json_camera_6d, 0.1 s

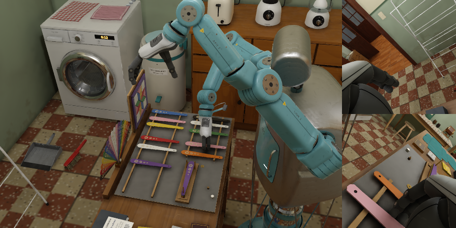R 166 142 1707, 6 79 61, -20 61 -77, 18, tips 15 30 125, 24 63 125, 6 64 125. L -48 -108 1065, 4 77 63, 99 -11 7, 96, tips 15 12 123, 21 -106 124, 4 -106 125. Base. Camera 1225, -4 -77 -63
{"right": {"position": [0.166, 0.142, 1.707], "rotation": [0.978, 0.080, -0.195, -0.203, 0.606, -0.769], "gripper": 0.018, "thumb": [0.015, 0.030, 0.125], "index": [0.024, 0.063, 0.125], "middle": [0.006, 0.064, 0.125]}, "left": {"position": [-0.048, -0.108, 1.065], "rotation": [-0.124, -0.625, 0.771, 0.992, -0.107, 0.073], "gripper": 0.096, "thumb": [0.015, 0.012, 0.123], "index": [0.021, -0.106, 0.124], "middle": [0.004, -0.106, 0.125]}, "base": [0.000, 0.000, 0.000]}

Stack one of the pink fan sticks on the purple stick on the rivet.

{"right": {"position": [0.164, 0.123, 1.687], "rotation": [0.978, 0.081, -0.194, -0.203, 0.604, -0.771], "gripper": 0.003, "thumb": [0.016, 0.037, 0.123], "index": [0.023, 0.060, 0.125], "middle": [0.006, 0.061, 0.124]}, "left": {"position": [-0.048, -0.108, 1.064], "rotation": [-0.124, -0.625, 0.771, 0.992, -0.106, 0.073], "gripper": 0.096, "thumb": [0.015, 0.012, 0.123], "index": [0.021, -0.106, 0.124], "middle": [0.004, -0.106, 0.125]}, "base": [0.000, 0.000, 0.000]}
